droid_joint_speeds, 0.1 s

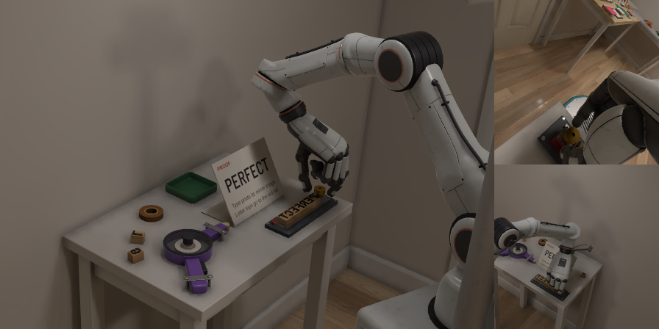R joints -8 38 81 -56 112 113, 598 -15 49, 0 1 -100, -74 -68 -1, 20, tips 21 37 177, 22 95 178, 9 62 105, -14 57 94, -30 55 84. Torso joints 418. Camera -776 1040 993, 76 -47 -46, -50 -87 6

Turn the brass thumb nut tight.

[0.00, 0.00, 0.00, 0.00, 0.00, 0.00, 0.87, 0.009, 0.042, 0.000, 0.004, -0.013, 0.010, 0.000, 0.000, 0.000, 0.000, 0.000, 0.000, 0.000, 0.000, 0.000, 0.000]
